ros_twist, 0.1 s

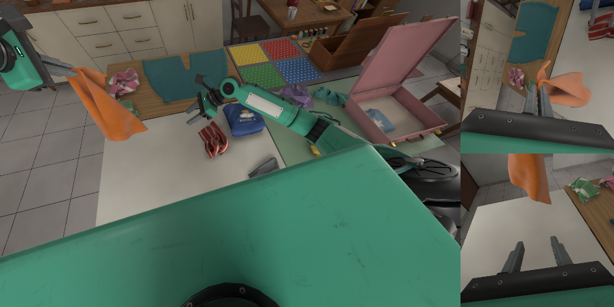R 579 10 1007, 9 83 -56, 100 -9 3, 50. L 598 264 1248, 65 -24 -72, -75 -9 -65, 4. Base. Head -18 62. Camera 117 -18 1497, 44 -14 -88, -30 -95 0

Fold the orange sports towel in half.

right_twist: {linear: {x: 0.007, y: 0.029, z: 0.003}, angular: {x: 0.17, y: -0.17, z: 0.11}}
right_gripper: {position: 0.050}
left_twist: {linear: {x: -0.024, y: 0.032, z: 0.023}, angular: {x: 0.00, y: 0.00, z: 0.00}}
left_gripper: {position: 0.000}
cmd_vel: {linear: {x: 0.000, y: 0.000}, angular: {z: 0.00}}
head: {pan: 0.00, tilt: 0.00}
